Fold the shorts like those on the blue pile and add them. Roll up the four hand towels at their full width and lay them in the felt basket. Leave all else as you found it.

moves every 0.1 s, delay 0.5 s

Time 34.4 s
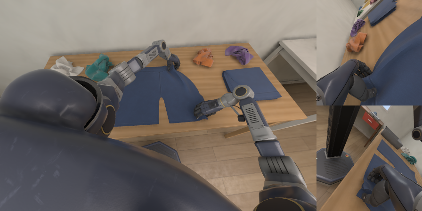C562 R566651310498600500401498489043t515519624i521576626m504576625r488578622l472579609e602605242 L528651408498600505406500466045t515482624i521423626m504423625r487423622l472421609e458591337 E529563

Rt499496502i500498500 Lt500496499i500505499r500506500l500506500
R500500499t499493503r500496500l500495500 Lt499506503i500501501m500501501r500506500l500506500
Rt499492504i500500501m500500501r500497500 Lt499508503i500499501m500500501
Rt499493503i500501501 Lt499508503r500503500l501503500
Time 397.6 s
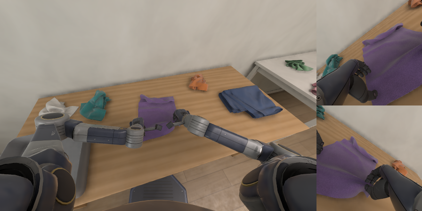C551 R527640332492599509488490599001t518544622i523560625m504560625r487555622l472557609e607601270 L476648323505600507525506403055t515488624i521418625m504418626r487418622l472416609e402589297 E500552

hold
hold
Lt501497501i500501500m500501500r500506500l500506500
Lt501491500i500504500m500502500
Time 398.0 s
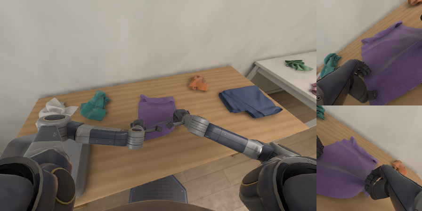C551 R527640332492599509488490599001t518544622i523560625m504560625r487555622l472557609e607601271 L476651323506600507525506403055t514487624i521418625m504418626r487418622l472416609e402591296 E500552

L499502500t501485498i500507499m500504499
Lt501483498i500508499m500505499
L499502501t502479496i500510499m500507499r500503500l500502500
Lt501489498m500506499r500505500l500504500
R500499499 Lt500496500m500505500r500506500l500506500
Lt499503501m500504500r500507500l500507500
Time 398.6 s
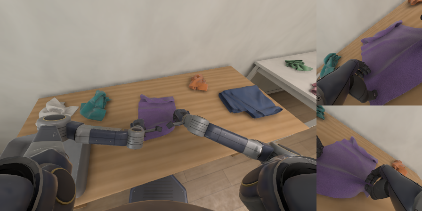C551 R527640332492599509488490599001t518544622i523560625m504560625r487555622l472557609e607601271 L476651323506600507525505403053t515486624i521419625m504418625r487422622l472421609e402591296 E500552

L500500499t499505502i500500501
Lt499505502l500503500
Lt499506502i500498501m500501501r501500500l500499500
Lt499509502i500496500m500499501r500496500l500496500
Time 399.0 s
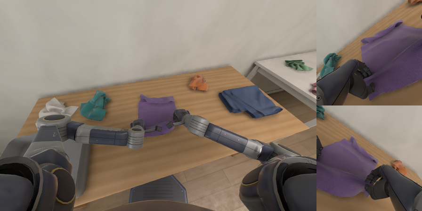C551 R527640332492599509488490599001t518544622i523560625m504560625r487555622l472557609e607601270 L476652323505600507525505403023t516466621i521430624m504425624r487426622l472423609e402591296 E500552

Lt499512502i500495500m500497501r500493500l500493500
Lt500512501i500496500
Lt500511501
Lt500511501m500498500
Lt500510501
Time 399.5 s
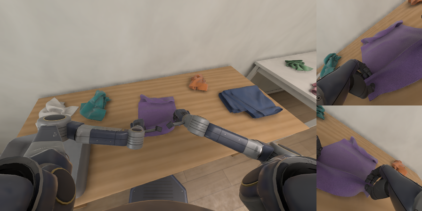C551 R527640332492599509488490599001t518544622i523560625m504560625r487555622l472557609e607601271 L476652323505600507525506403024t516469623i521431625m504428624r487432622l472430609e402591296 E500552

Lt500504501i500502500m500501500r500502500l500502500
L500502500t500496500r500506500l500506500
Lt500489498i500505499m500503499
L499502500t501482496i500507498m500504499
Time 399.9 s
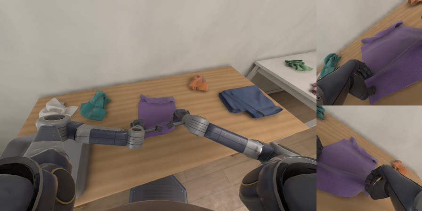C551 R527640332492599509488490599001t518544622i523560625m504560625r487555622l472557609e607601271 L476652323505600507525506403035t515476624i521426625m504426625r487426622l472424609e402591296 E500552

Lt501482496i500508498m500505499r500502500l500502500
Lt502482495i500509498m500506499r500502500l500502500
Lt501490497m500505499r500503500l500503500
L500500499t500498500i500503500m500504500r500503500l500504500
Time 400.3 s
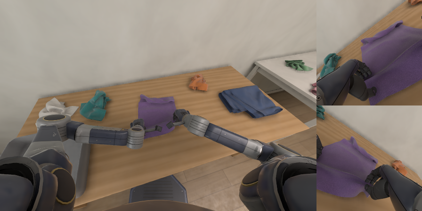C551 R527640332492599509488490599001t518544622i523560625m504560625r487555622l472557609e607601271 L476651323506600507525505403038t515479624i521428625m504426625r487427622l472425609e402591296 E500552

Lt499504502i500500501r500503500l500504500
Lr500503500
L500500500t499504502r500503500l500503500
Lt500498500i500503500m500503500r500503500
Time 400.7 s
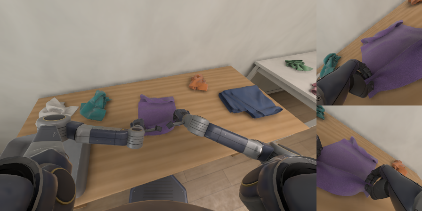C551 R527640332492599509488490599001t518544622i523560625m504560625r488555622l472557609e607601270 L476652324505600507525506403012t516460620i521436623m504431624r487432622l472430609e402591296 E500552

L499500500t500496499i500504499
Lt501493498i500505499m500504500l500501500
Lt501485494i500509497m500506499r500502500l500502500
L500500500t502483493i500511497
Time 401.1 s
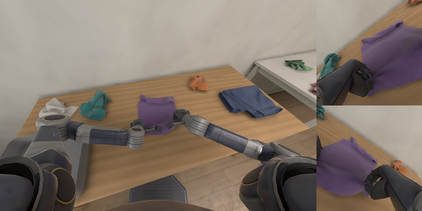C551 R527640332492599509488490599001t518544622i523560625m504560625r488555622l472557609e607601271 L476652324505600507525506403011t516461621i521437624m504434624r488436622l472434609e402591296 E500552

Lt503477488i499515495m500508497r500502500l500502500
L500500500t503478489r500502500l500502500
Lt503476488i499516494m500507497r500502500l500502500
L499500500t503475487i499517494m500508498
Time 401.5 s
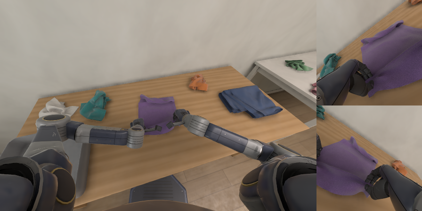C551 R527640332492599509488490599001t518544622i523560625m504560625r488555622l472557609e607601270 L476652324505600507525506403008t516460621i521439624m504436624r488439622l472436609e402590296 E500552

Lt503474486i499518493r500502500l500502500
L499500500m501509497
Lt504473486i500519493r500502500l500502500
hold
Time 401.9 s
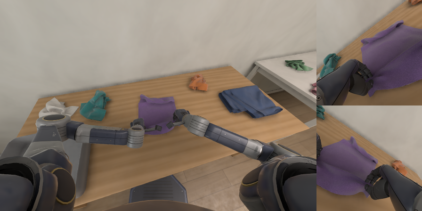C551 R527640332492599509488490599001t518544622i523560625m504560625r488555622l472557609e607601271 L476652324505600507525506403003t516458621i521440624m504439624r488441622l472439609e402590296 E500552

hold
Lt504472485i499520492m500509496r500501500l500501500
Lm500510496
Lr500501500l500501500
Lr500501500
Li500521492l500501500
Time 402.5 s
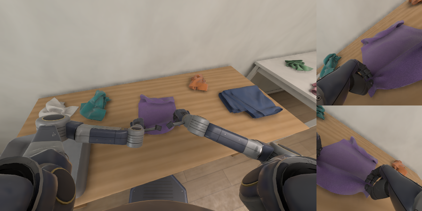C551 R527640332492599509488490599001t518544622i523560625m504560625r488555622l472557609e607601271 L475652325505600507525506403002t516457622i521440625m504440624r488444622l472442609e402590296 E500552

L500496500r500501500
L499490500e499494503
R500498499 L499486501501502500500t505471484m501510496r500501500e496489504
R500496499 L498484502501506500500
R500495499 L498483503501507500500l500501500
R500495500 L497484503501507500500
R500495500 L498485503501507500500
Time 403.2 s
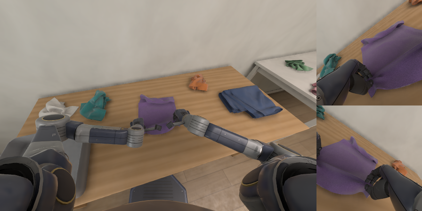C551 R527640332492599509488490599001t518544622i523560625m504560625r488555622l472557609e607601271 L475651325505600507525506403002t515457622i519440625m504441625r488445622l472443609e402590296 E500552

R500495500 L498485503501507500500i501521491
R500497499 L498490501
hold
L500499499500501500500
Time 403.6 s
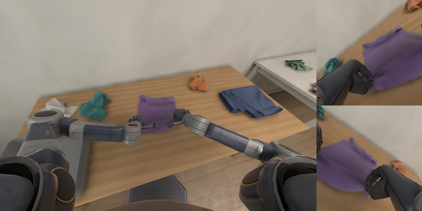C551 R527639332492599509488490599001t518544622i523560625m504560625r488555622l472557609e607601271 L475644326506600508518507402002t515457622i519440625m504442625r488446622l472444609e399584297 E500552

hold
hold
hold
hold
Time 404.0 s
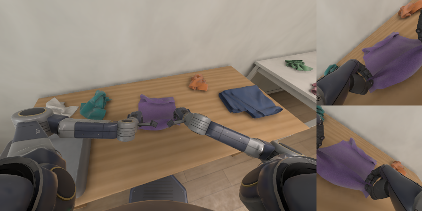C551 R527637332492599509488490599001t518544622i523560625m504560625r488555622l472557609e607601271 L474639328506599509509508401002t515457622i518440625m504442625r488446622l472445609e395579295 E500552

R499485503501500501500 L499485505502503499500e494487499
R499470508503500502500 L498469511504506498500e488476496
R499465509503500502500 L497463514504506499500e487474495
R498466509503501502500 L497464514504506499500e487476493
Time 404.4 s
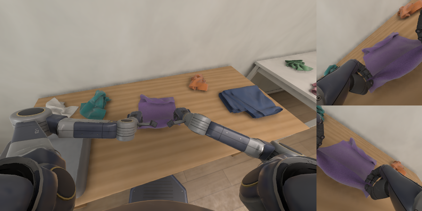C551 R527637332492599509488490599001t518544622i523560625m504560625r488555622l472557609e607601271 L474638328506599509509508401002t515457622i518440625m504442625r488446622l472445609e395579295 E500552

R498466509503501502500 L497464514504507498500e488475490
R498465509503500502500 L498463513504507498500e490475490
R499464511504500502500 L498463513504504498500e492479492
R500464513504500503500 L499464514504502498500t504471484e495481495
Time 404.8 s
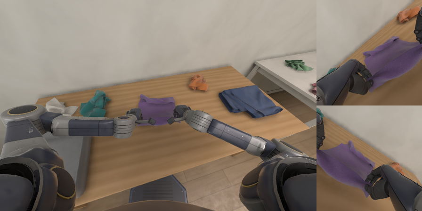C551 R527631334491599511488488599001t518544622i523560625m504560625r488555622l472557609e607599274 L474632330508599511504511401002t516457622i518440625m504442625r488446622l472445609e392574294 E500552

R500464514503499503500 L499464515504501498500i502522491
R500464515503499502500 L499464514504500498500r500501500
R500464515504500502500 L499464514503500497500e498483496
R500463514504500503500 L499463515503500497500t502471484e500482497
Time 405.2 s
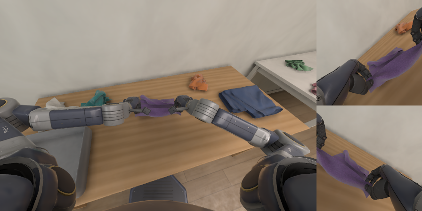C551 R526616338488598515489484598001t518544622i523560625m504560625r488555622l472557609e607594280 L473616337512598516495517402001t516457622i518440625m504442625r488446622l472445609e387563291 E500552

R500463514504500503500 L499463514504500498500m500510496e501484498
R500463514504499502500 L500463514504501498500e500487498
R500464514503499502500 L500464514504501498500e501489499
R500464513503500503500 L499464513504500498500t501470484l500501500e501498502
